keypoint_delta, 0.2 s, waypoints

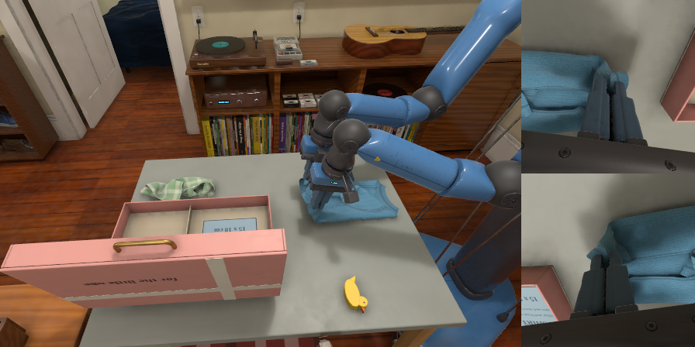R 128 587 622, -19 98 -8, 98 19 5, 6. L 137 586 521, -20 98 6, -98 -20 -6, 7. Base. Camera 662, -1 68 74, 100 2 0

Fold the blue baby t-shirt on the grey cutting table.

R524494502484496500493500500 L523495503486494498494499498 B500500500
